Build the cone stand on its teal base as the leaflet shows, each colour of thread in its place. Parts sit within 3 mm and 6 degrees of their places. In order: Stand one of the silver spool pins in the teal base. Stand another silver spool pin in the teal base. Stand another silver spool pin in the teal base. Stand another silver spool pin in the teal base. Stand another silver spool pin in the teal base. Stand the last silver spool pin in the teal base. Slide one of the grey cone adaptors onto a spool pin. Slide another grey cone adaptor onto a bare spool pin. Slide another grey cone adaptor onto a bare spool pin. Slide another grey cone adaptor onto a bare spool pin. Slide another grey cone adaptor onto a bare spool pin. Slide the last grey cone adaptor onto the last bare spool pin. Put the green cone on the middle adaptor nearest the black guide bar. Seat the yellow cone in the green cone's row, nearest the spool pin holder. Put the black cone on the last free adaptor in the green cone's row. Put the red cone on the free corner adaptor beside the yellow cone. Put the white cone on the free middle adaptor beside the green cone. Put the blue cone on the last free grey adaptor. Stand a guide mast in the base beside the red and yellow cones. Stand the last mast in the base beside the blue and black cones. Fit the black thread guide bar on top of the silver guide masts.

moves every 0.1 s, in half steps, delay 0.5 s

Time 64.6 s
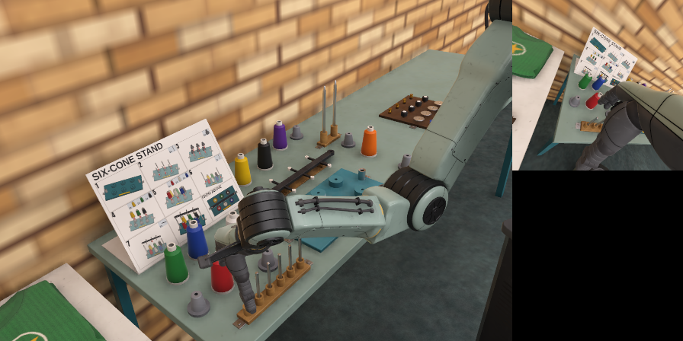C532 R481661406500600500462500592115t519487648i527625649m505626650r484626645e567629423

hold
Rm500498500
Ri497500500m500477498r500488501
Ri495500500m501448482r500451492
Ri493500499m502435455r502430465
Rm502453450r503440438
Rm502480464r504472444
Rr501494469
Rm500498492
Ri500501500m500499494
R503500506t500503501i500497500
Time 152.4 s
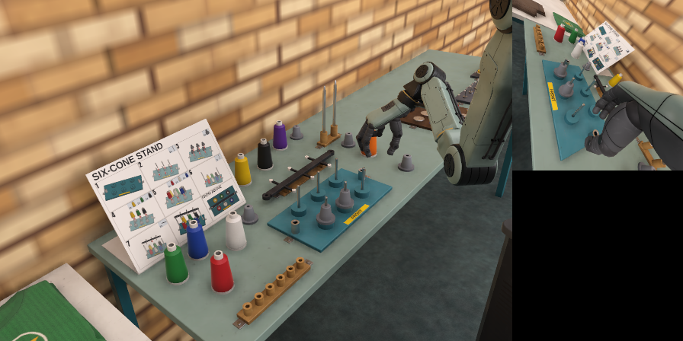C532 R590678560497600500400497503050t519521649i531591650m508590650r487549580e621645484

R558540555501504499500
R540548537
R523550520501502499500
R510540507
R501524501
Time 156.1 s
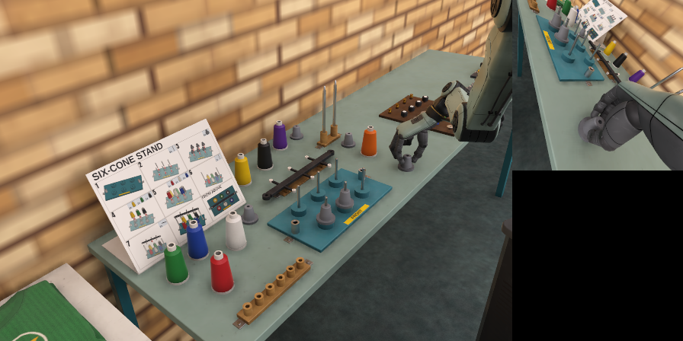C532 R619705588497600500400497509023t519535649i531577650m508578650r487549577e632634508

R455454460499500499500t501511498i499494499r500501497
R443456449t502512497i499493498m500495498r500501497
R435458444
R431460439t502512497r500502498
R431460439
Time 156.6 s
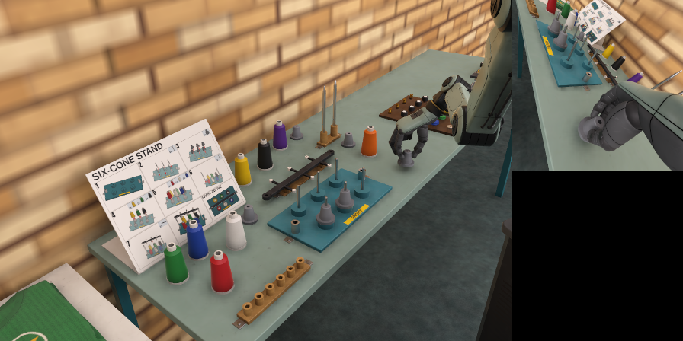C532 R617698587497600501400497509023t519535648i531576650m508578649r487549572e631636505

R432460441
R432460441
R431460439
R432460441
R438464444
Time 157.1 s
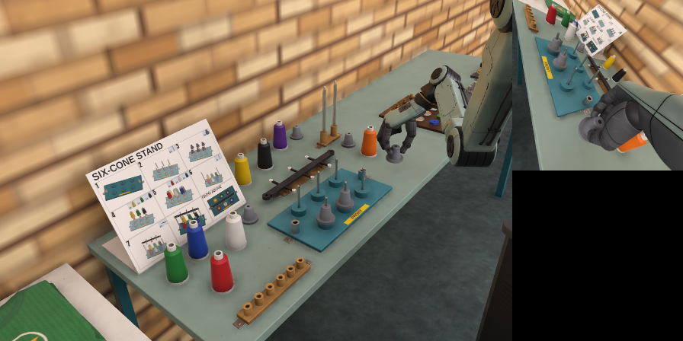C532 R602686573498600501400498509022t519535649i531576650m508577649r487551568e624643491

R443472449
R455492460
R466510472
R482518484
R494518494
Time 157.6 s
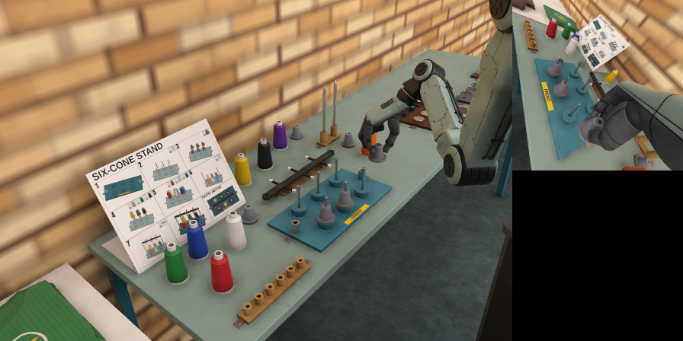C532 R583675556498600501400498509022t519535649i531576650m508577649r487552567e618647478

R500512500
hold
hold
R500500500
hold
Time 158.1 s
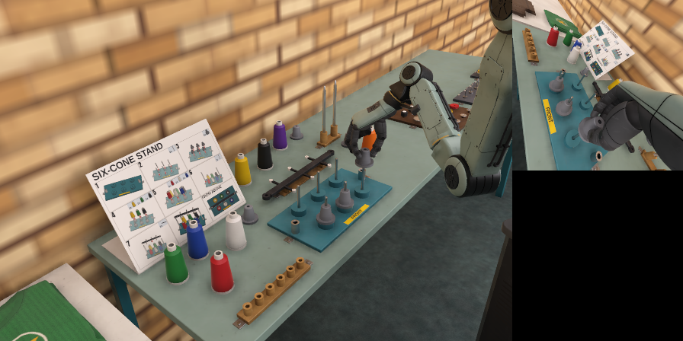C532 R572674547498600500400498509022t519535649i531576650m508577649r487552567e617649470

hold
R500500500499500501500
R500502500496500501500
hold
R500504500t503512497
R501510499
R501516499
